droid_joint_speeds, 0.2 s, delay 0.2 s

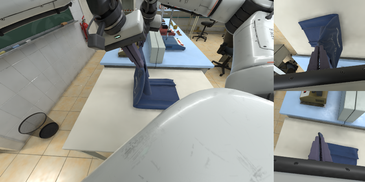R joints 130 63 -116 93 -96 81 69, 562 -444 1105, 44 -23 -87, -62 -77 -12, 5. L joints 109 -13 -80 69 -71 71 -143, 375 -270 1125, 0 -51 -86, 74 58 -35, 3. Torso joints 359. Base. Head -40 48. Camera 131 -50 1326, 51 -43 -74, -64 -77 0

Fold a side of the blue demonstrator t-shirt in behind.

[0.00, -0.01, 0.00, 0.00, 0.00, 0.00, 0.01, 0.97, 0.00, 0.01, 0.00, 0.00, 0.00, 0.00, 0.00, 0.98, 0.000, 0.000, 0.000, 0.00, 0.00, 0.00]
